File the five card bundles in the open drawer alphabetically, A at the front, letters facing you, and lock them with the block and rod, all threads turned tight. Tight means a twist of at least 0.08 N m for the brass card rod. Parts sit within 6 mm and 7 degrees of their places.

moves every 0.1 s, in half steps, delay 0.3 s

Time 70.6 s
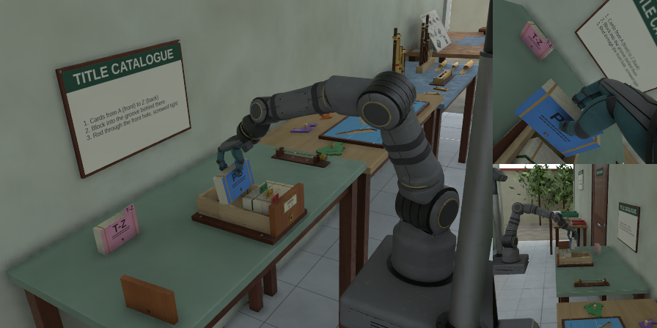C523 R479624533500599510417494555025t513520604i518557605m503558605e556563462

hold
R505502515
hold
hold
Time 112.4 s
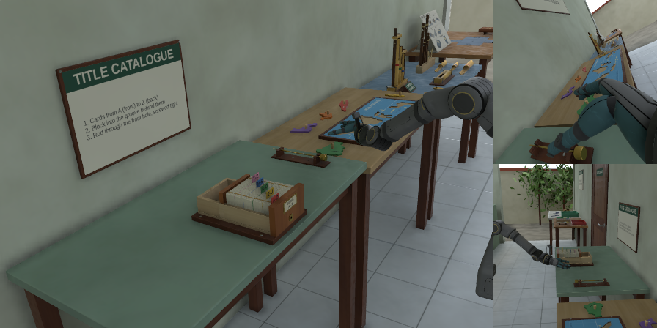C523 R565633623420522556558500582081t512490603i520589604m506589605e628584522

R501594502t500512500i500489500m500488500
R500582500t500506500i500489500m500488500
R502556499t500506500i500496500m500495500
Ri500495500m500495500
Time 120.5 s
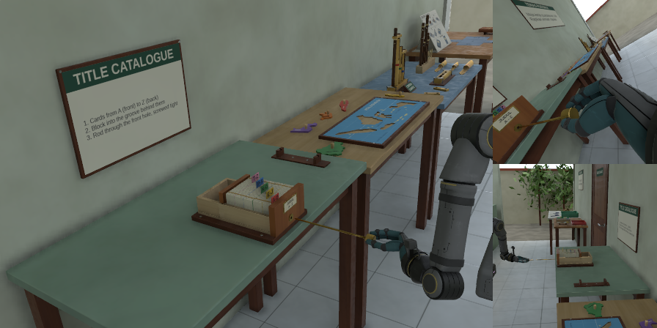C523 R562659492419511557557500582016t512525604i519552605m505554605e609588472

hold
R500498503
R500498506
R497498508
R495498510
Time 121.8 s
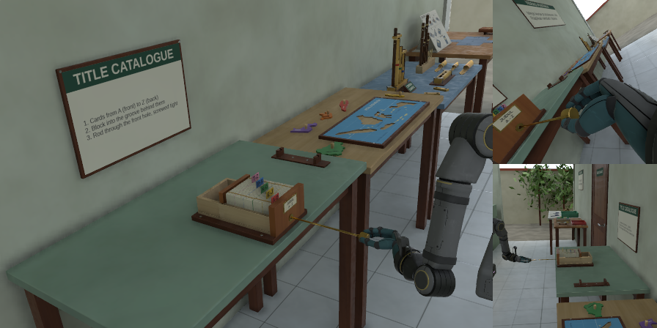C523 R559659495419511557557500582016t512525604i519552605m505554605e608588473

R500500503
hold
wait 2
R486498512500500503500
R470498523502500506500
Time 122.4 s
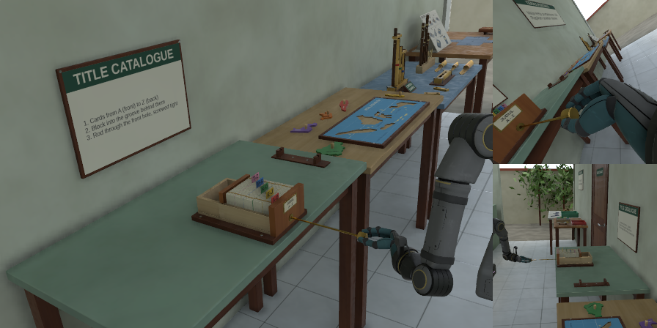C523 R558659495419511557557500582016t512525604i519552605m505554605e608588473

R458498534504500507500
R452500536505500506500
R452498539505500506500
R450498537505500506500
R450498540504500507500
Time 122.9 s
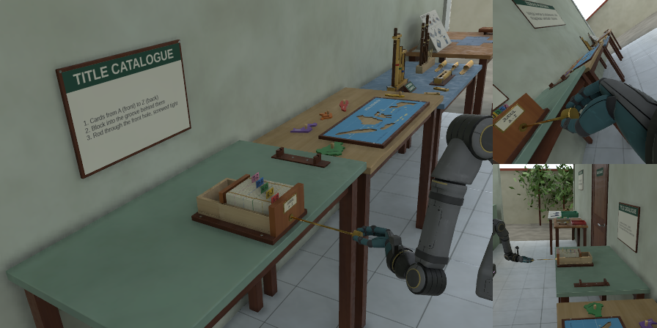C523 R555659497418509557557501582016t512525604i519552605m505554605e607590474

R449498539504500507500
R450498537504500507500
R453498535511500504500
R461500531540500479500
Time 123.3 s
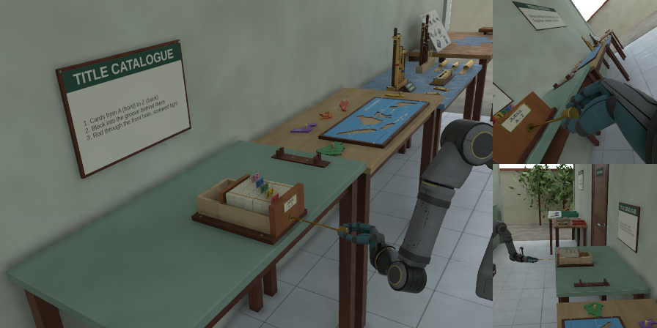C523 R546659503418505558558500582016t512525604i519552605m505554605e605593475

R468500525575500452500
R474500519602500431500
R477498517614498421500
R479496515620500418500
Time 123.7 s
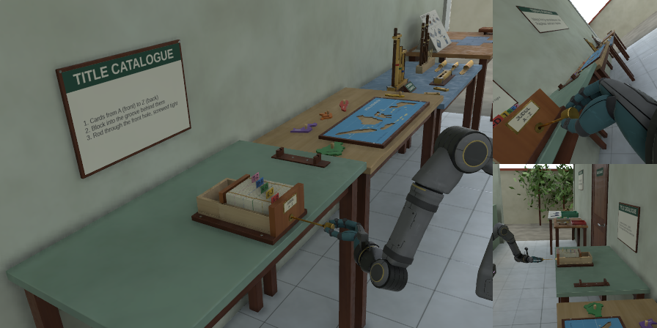C523 R539659509419500558558495581016t512525604i519552605m505554605e603598476

R480498517623500416500
R479498515623500416500
R479498515623500416500
R479498515623500416500
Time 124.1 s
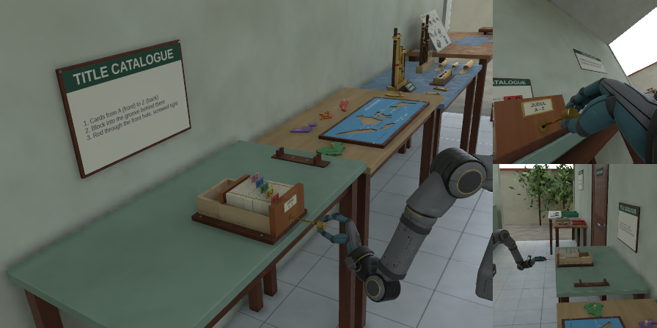C523 R535659512418501558542432560016t512525604i519552605m505554605e600610471

R480498517623500416500e510516457
R480498517621500414500e514512451
R480496517623500416500e518506445
R482496518623500416500e520508446
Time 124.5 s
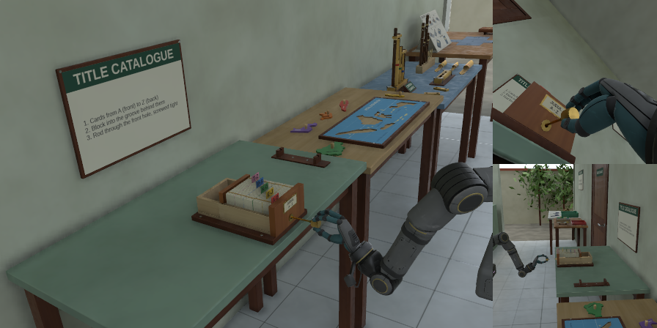C523 R531659514418500558501400502016t512524604i519552605m505554605e600616467

R482496518621500417500e524504442
R480496520621502417500t502524490i499489496m500490496e527506440
R479494518621502417500e532510439
R479494518623502416500e533514440
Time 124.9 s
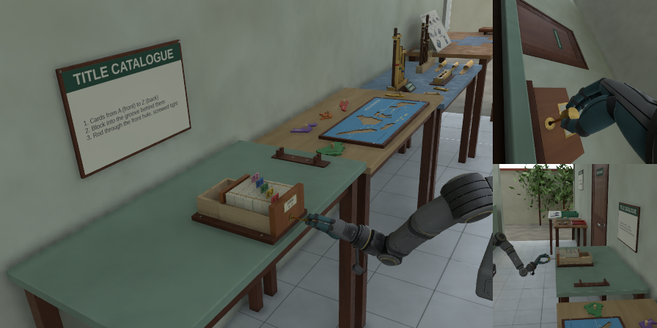C523 R528659516418500557459430442016t512524604i519551605m505553604e602618459

R479494518621500414500
R480494520621500414500e531526450
R480492517615500419500
R486492515585502443500
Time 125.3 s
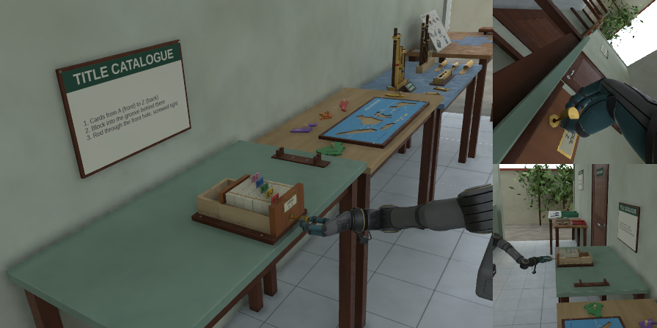C523 R525660518418500558442502418015t513524604i521551605m506554605e606619450

R492490509551502467500
hold
Rt501522492i497487496m499487496
hold
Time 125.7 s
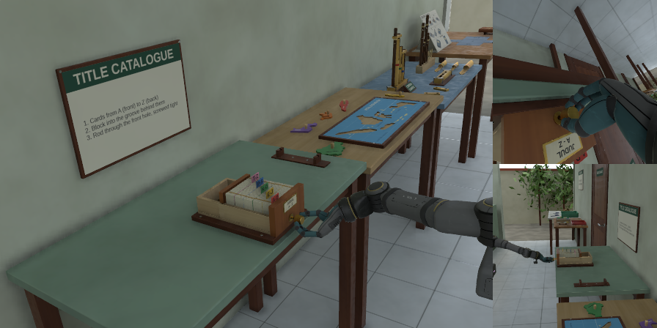C523 R522659521418500557459570441015t513525604i521552605m506554605e611623443

hold
Rt500519493i496486495m499486495
R494496505
R491496505t499517493m499487495
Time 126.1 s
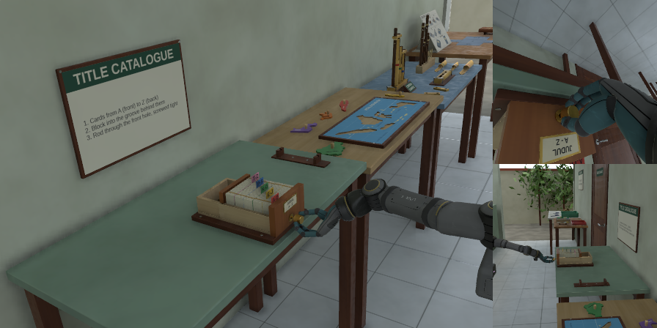C523 R522659521418500558464578449016t514527604i522554606m506556605e612624442

R488496508t499517494i497487495m499488495
R488496508t499516494
R488496508i498487496m499489496
R488496508t498516494i498488496
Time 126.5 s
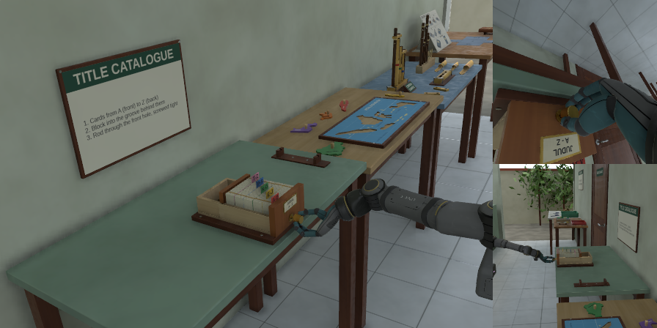C523 R521659521418500558464578449016t514526604i521554606m506555605e611624442

R488496508
R488496508
hold
R503496500498500501500t500516494m499490496
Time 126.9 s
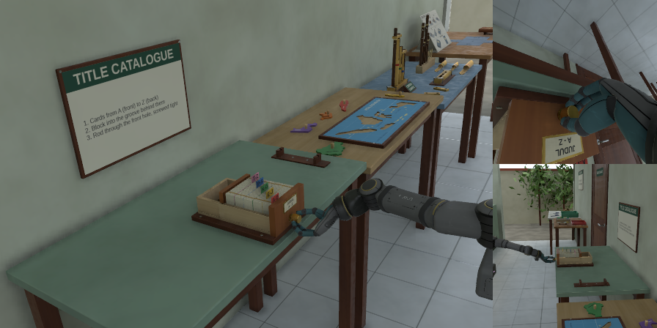C523 R520659522418500558464578449016t514526604i521554606m506555605e611624443

R502496499
hold
hold
hold
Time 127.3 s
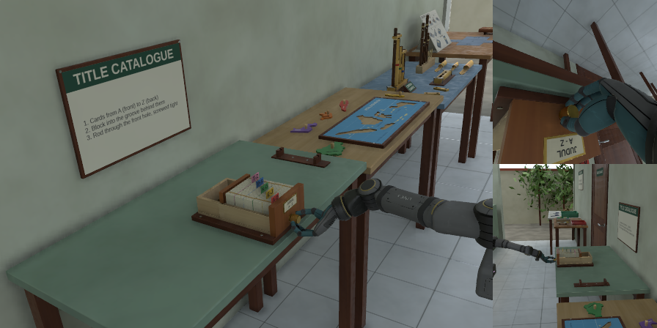C523 R520659523418500558464579450016t515526604i521554606m505555605e610624444

hold
R499496498492500507500
R499498498482500513500
R496498498451500535500
R497498500418500558500
R497498500394500576500e465482557
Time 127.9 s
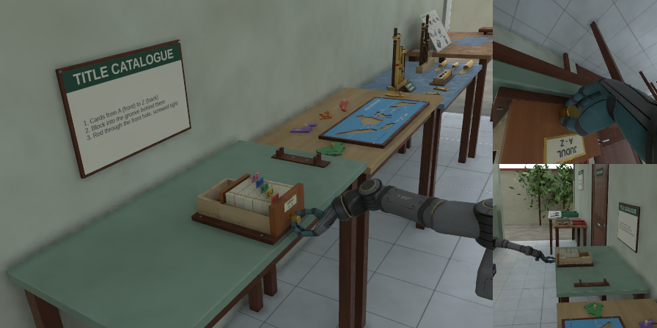C523 R520660523418500558463578449016t515526604i521554606m505555605e610624444

R497496500380500585500t498517495i498490497m500492498
R498496501376500589500
R498494501374500590500
R500494503375500591500t500520493i498493498m500494498e469498580
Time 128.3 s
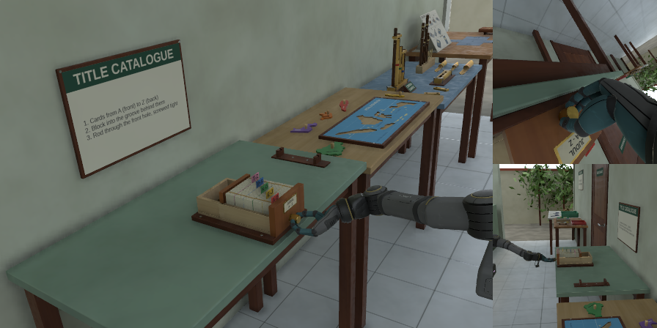C523 R519660523419500558447538425016t515524604i521552605m505553604e607621449

R500494503374500593500
R500494503374500593500
R501494504373500591500
R501494504373500591500e487514556
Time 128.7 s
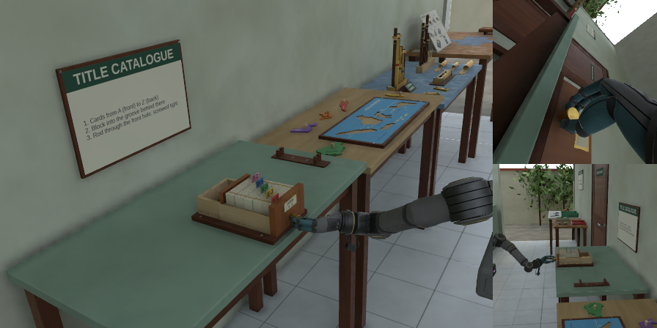C523 R519660522418501558447459426016t513523604i521551605m506553605e602619460

R501494504373500591500
R501496504373500591500
R501496504373500591500t503519494
R501498504374502590500
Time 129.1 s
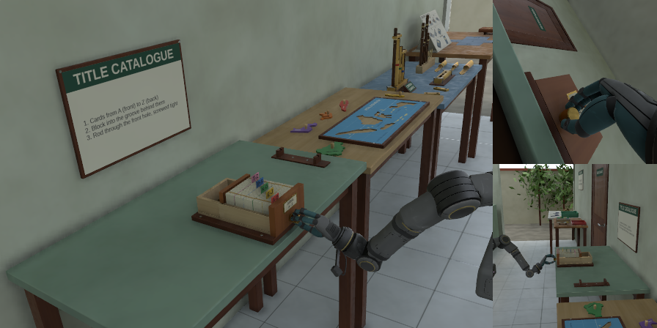C523 R519660522418501558481405474016t512524604i520551605m506553605e599621471

R501498504374502590500t504520493m499492497
R501498504374502590500
R501500504373502591500
R501500504373502591500
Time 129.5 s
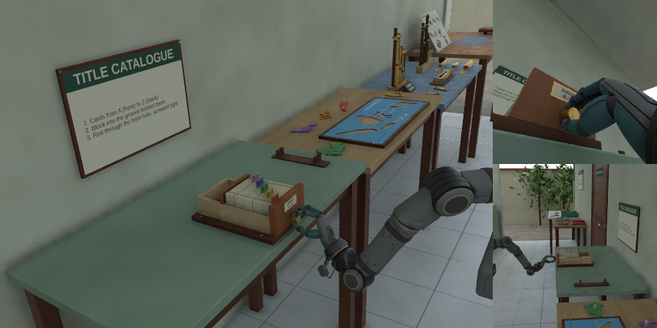C523 R519659522418500557527412539016t511524604i520551605m506554605e598622477

R500500503373500591500
R500500503373500591500
R498500501371500590500e530398553
R500500500371502590500
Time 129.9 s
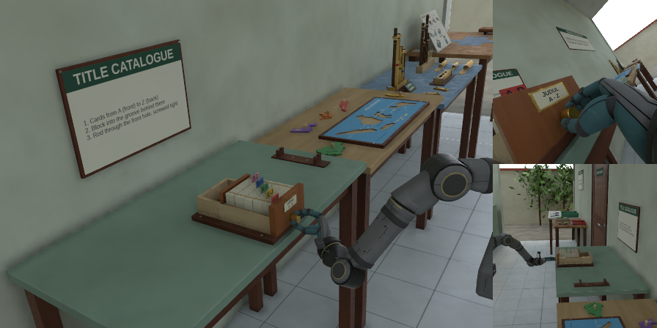C523 R519659523418500558556474579016t513525604i520552606m505554605e598615481

R499500498377502584500t502514496i499493498m500494498
R499500498407502564500t500505499i500498499m500498499
R499500498442502540500t500499500i500501500m500501500
Rt499499500m500501500
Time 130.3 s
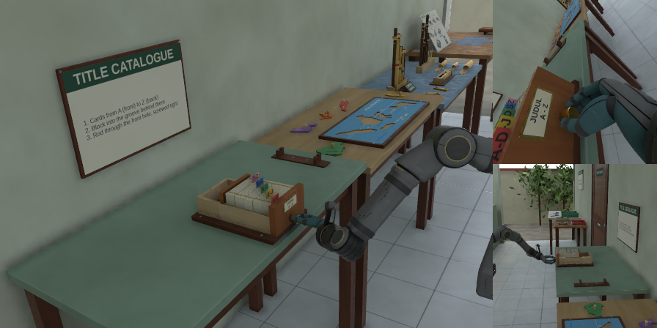C523 R519659523418499557548553570016t514525604i520552606m505554605e602600489

R499498498t500498500i499502500m500502500
Rt500498500i499502500m500502500
R500498500496500501500t500495500i499506500m500505500
Rt499496500i499507499m500505500
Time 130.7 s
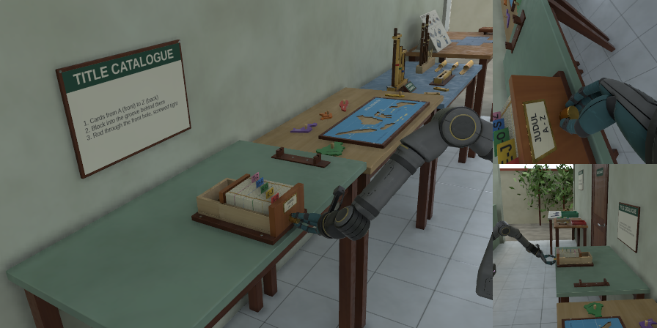C523 R519659523419499558533581548019t514523604i521554606m505556605e607591495

Rm500503500
R501500502505500496500i500502499
R501500502537500473500i500499500
R501500502575500449500
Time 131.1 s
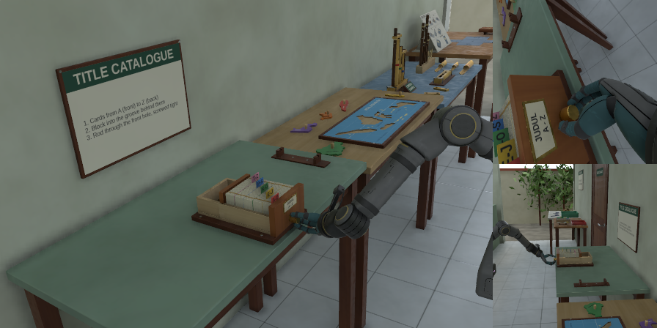C523 R519659523419500558533582546029t513519604i520561605m505561605e607591496

R500500500603500427500
R500498500617500418500
R502498499623500416500
R502498499626500413500
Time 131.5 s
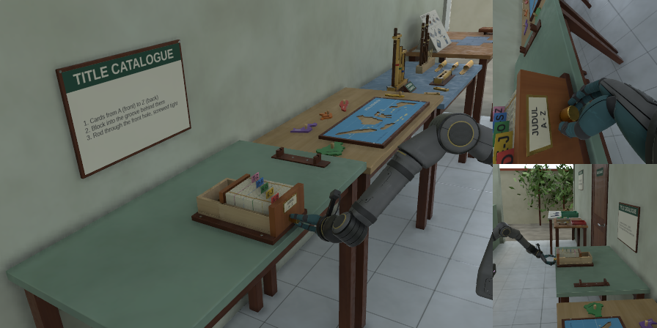C523 R519660523418500558544564563030t513518604i520561605m505561605e605594493

R502498499626500413500
R502498499626500413500
R502498499627500414500
R502498499627500414500
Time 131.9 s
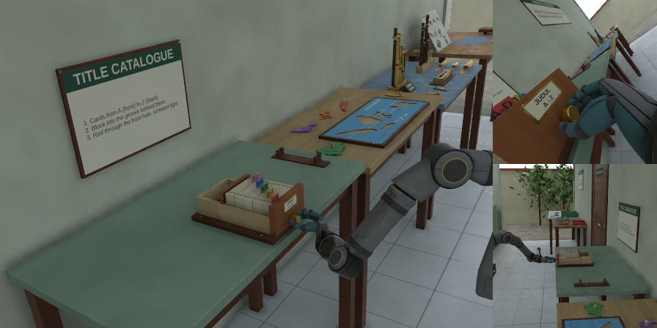C523 R519660523418501557557489581030t513518604i520560605m505561605e599609483

R501498502627500414500
R501498502626500413500
R501498502626500413500
R501498502626502413500
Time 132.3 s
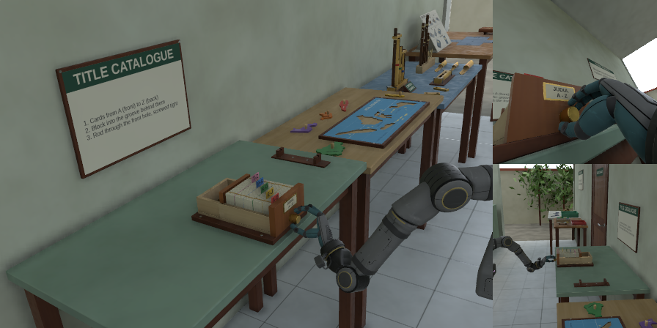C523 R519659523418500558538426555030t513518604i520560605m505561605e598620479

R503498503626502413500
R503498503624502414500e511490443
R504498505624500414500
R503498503624500414500
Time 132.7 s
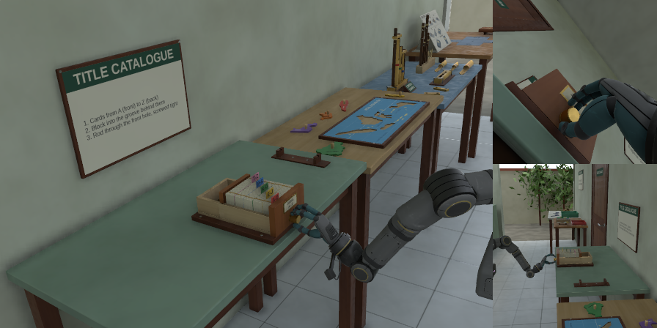C523 R519659522418500558488402484030t513518604i520560605m505561605e598621474

R502496506626500413500e526494422
R501496504626502413500
R503496503626502413500
R503494503624502414500
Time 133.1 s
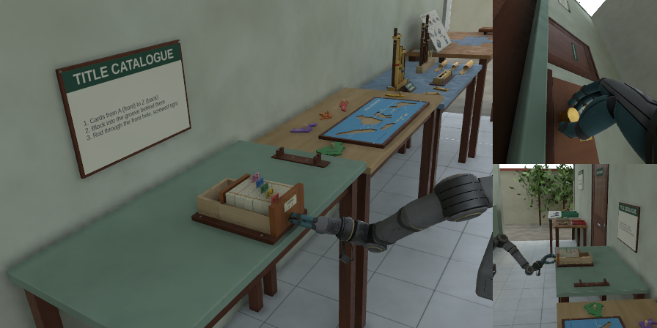C523 R519660522418500557451448430030t513518604i520560605m505561605e600620465

R504496505623502413500
R504496505618502417500t500502500i500498500m501498500e537524436
R504494505591502437500t500504500i500496500m501496500
R503494503557500462500i500496500m500496500
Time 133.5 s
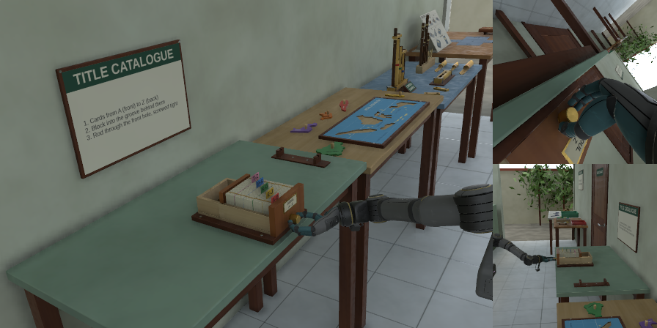C523 R519660522418500557445528421030t513518604i520560605m505561605e605620453

Rt500504500i500495500m500496500
R500498503503500497500i500495500m500496500
R500500503466500524500t500503500i501500500m500496500
R500500503425500551500t500501500m500496500
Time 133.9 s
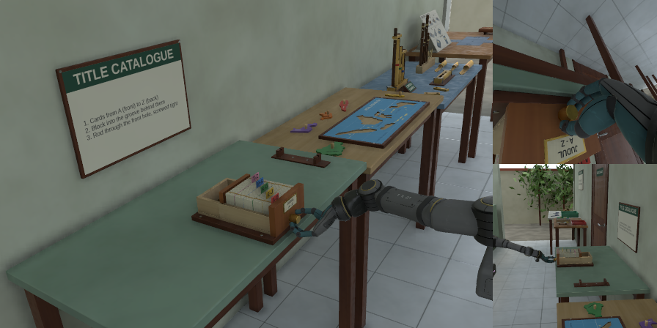C523 R519660523418500558461574445024t513521604i520557605m506558605e609623445

R500500503397500573500t500499500m500495500e468482551
R500498503382500583500t501503499i499497499m500499499
R501496504377500587500t502512497i499493498m500497498
R503496503374500590500t503521494i498490497m499495497e464494578
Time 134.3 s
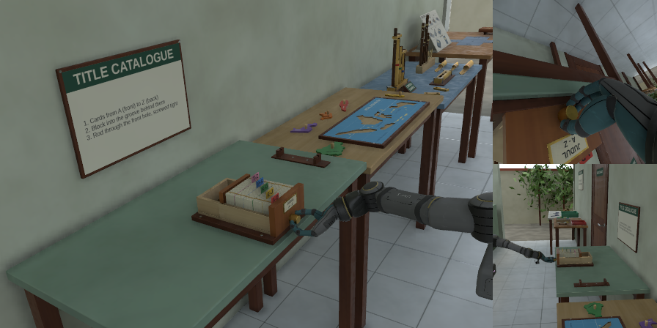C523 R519660522418500558453558433020t512522604i521556605m505554605e608622446

R503496503375500591500t504521494i499492498m499494498
R501498502375500591500
R501498502375500591500
R501498502373500591500m500494497
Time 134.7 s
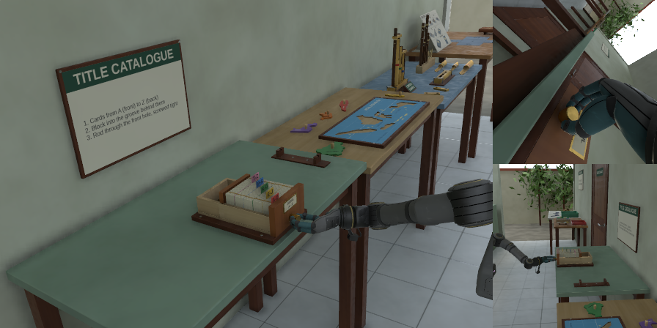C523 R519660523418501558442492419018t511523604i520553604m505553604e603619457

R500498500373500591500t505519494e487516559
R500498500373500591500
R502498499373500591500
R502498499373500591500
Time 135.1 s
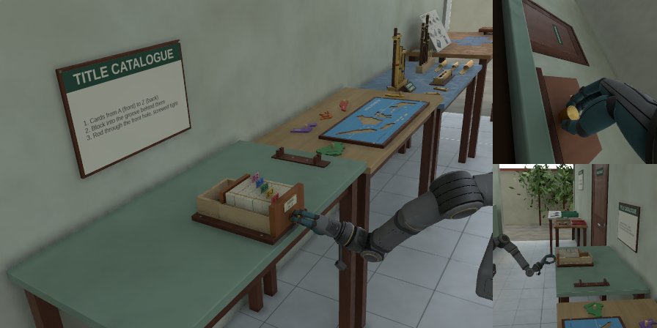C523 R519660523418500558469415457016t510524604i520553605m505552605e599620469

R500498500374500590500
R502498499374500590500t506518494i498491497
R502496499374500590500
R500496497373500591500
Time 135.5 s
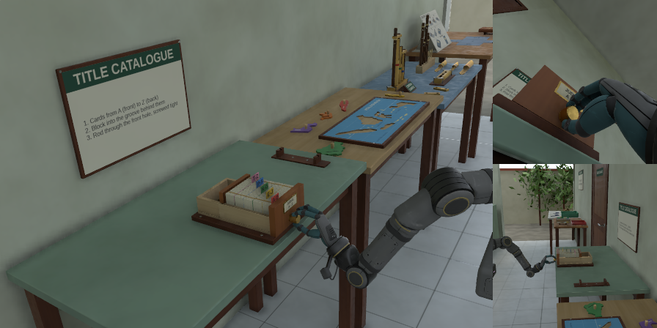C523 R519660523418501558515404522016t510524604i520553605m505553604e598622476

R500496497373502591500e506434529
R500496497373502591500
R500496497374502590500
R502496499374500590500
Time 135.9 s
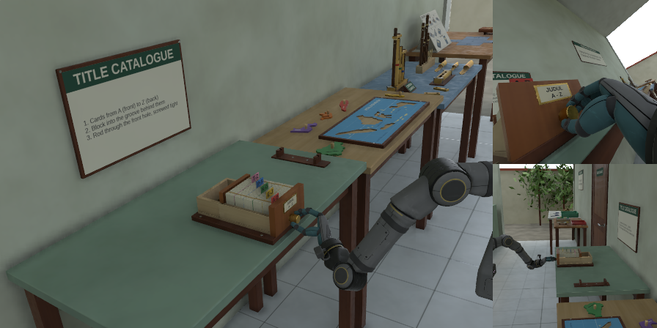C523 R519660523418501557551455573016t512524604i520554605m505553604e598618481

R502496499376500589500
R502494499380500585500t504513496i499493498m500495498
R502494499409502563500t501505499i500497499m500498499
R502496499443502538500t500499500i500501500m500501500
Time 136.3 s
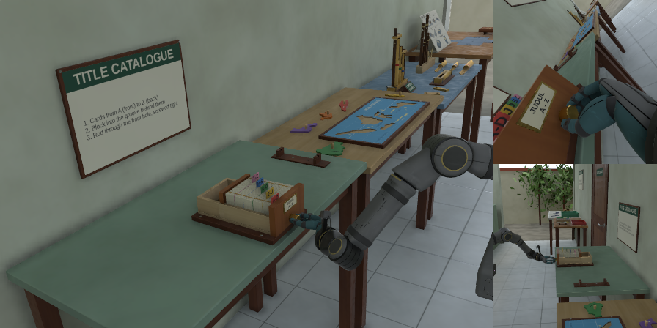C523 R519660523418500557554536576016t512524604i520554605m505553604e600605487

Rt500498500i500501500m500501500
Rt500498500i500501500m500501500
R503498500t500497500i500502500m500502500
Rt500496500i499504500m500503500
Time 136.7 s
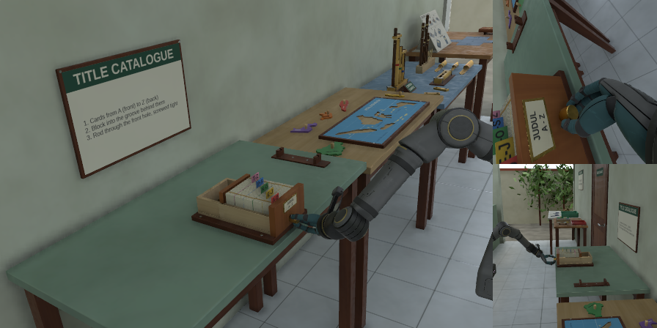C523 R519660523419500558534581548019t511523604i520556605m505555605e606592496

Rm500503499
Ri500502500
R501500502507500496500m500502500
R500500503539500475500t501499500
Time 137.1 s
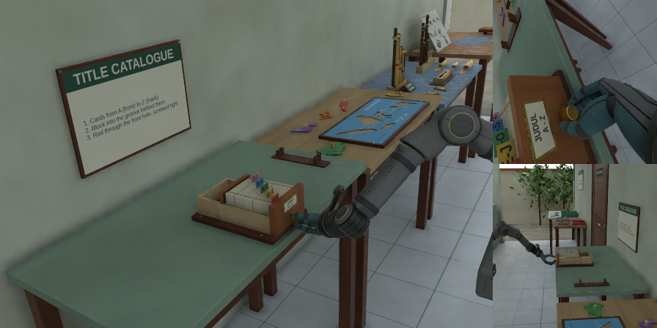C523 R519659523419500558533583546025t511520604i520559605m505557605e607591497

R500500503573498447500
R501500502603500427500
R500498500617500418500i500501500
R502498499624500414500m501501500
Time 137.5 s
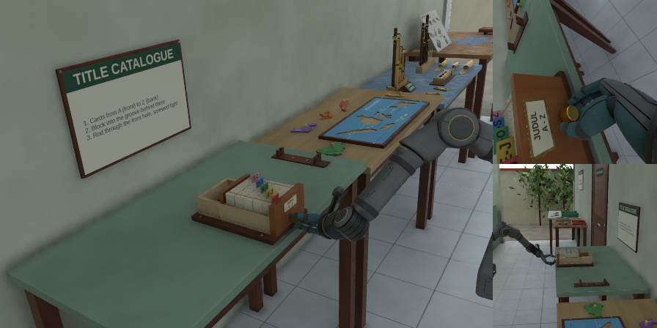C523 R519659523419500558538575554028t512519604i520560605m505560605e606592496

R502496499626500413500
R502496499626502413500
R502498499627502414500
R502498499627500414500
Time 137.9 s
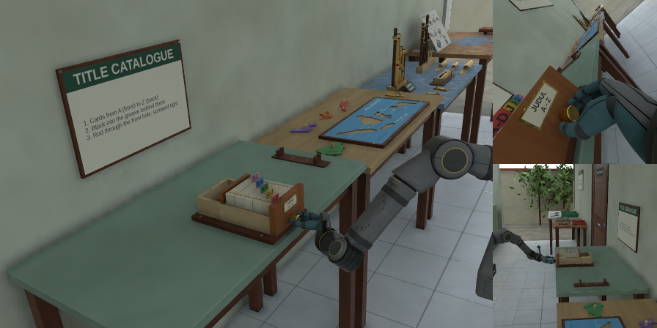C523 R519660523418500557556520580029t512518604i520560605m505560605e600605487

R502498499626500413500
R500498500626500413500e498530470
R501498502626500413500
R501498502626500413500
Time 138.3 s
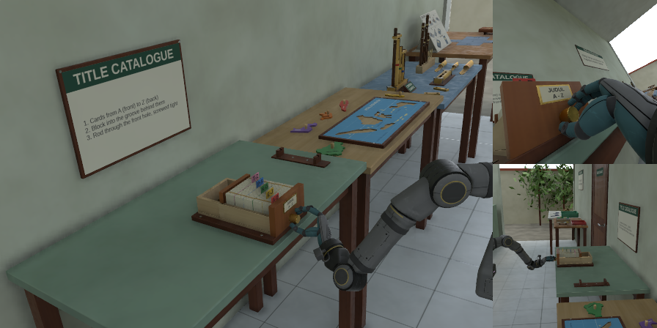C523 R519659523418500558543433561030t512518604i520561605m506561605e598618480

R503498503626500413500
R503498503624502414500
R501498504624502414500e511488446
R503498503624502414500
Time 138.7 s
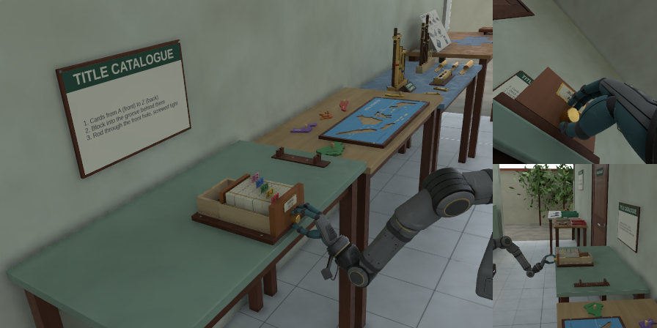C523 R519659522418500557500400501030t512518604i520561605m506561605e598622476

R503498503626500413500
R504496505626500413500
R504496505626500413500e530494421
R502496506624502414500
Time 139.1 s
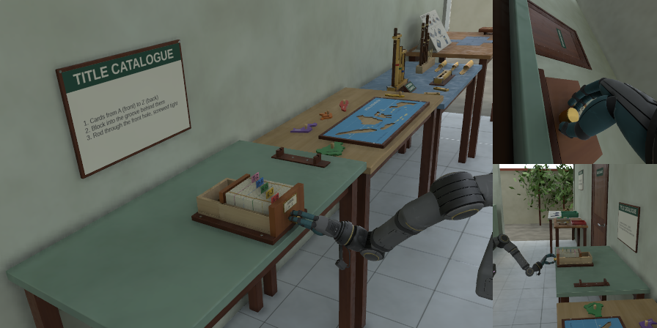C523 R519660522418500558458432440030t512518604i520561605m506561605e599620468

R503496503624502414500e539514419
R503496503623502413500
R503496503618502417500t500502500i500497500m500498500
R503494503590502439500t500504500i500495500m500496500
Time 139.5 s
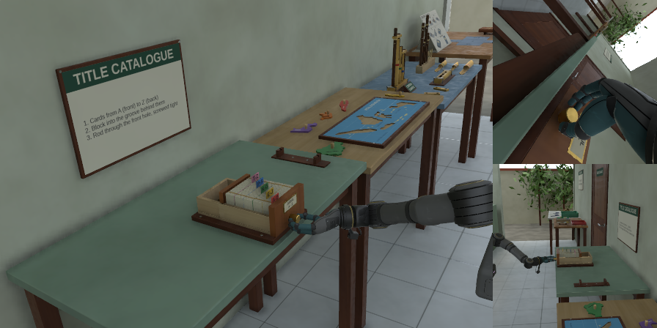C523 R519660522418500557443508418030t512518604i520561605m506561605e603619457

R501492504557502462500i500495500
Rt500504500i500495500m500496500
R500498503505500496500t500503500i500495500m500496500
R501500502466500524500t500503501i500499500m500496501e490498513
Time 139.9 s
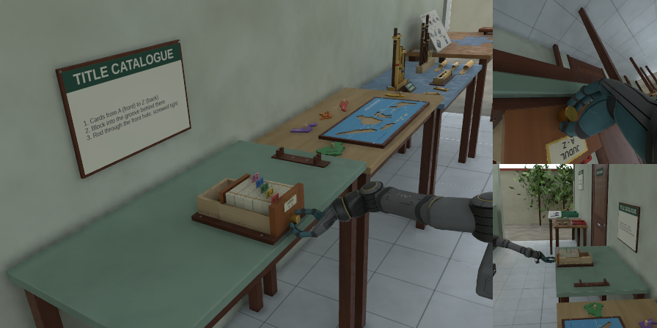C523 R519660522418500558459571443025t513521604i520558605m506558605e609621446

R503500503425500551500t500501500m500496500
R501500504397500573500t500498500m500495500
R500498503383500585500t501505499i500496499m500498499e462486567
R501496504379500589500t503514496i499493498m499496498
